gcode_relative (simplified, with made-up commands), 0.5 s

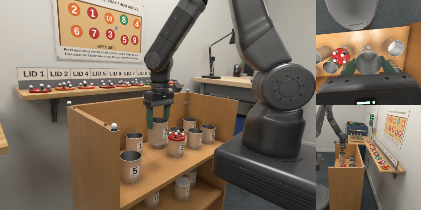R 398 111 172, 0 1 -100, 5 100 1, 70. Base. Camera -37 589 390, 66 -72 -22, -73 -68 4

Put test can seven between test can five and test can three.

G91 G1 X1.9 Y1.2 Z-68.8 A0.0 B0.0 C0.0 S62.6
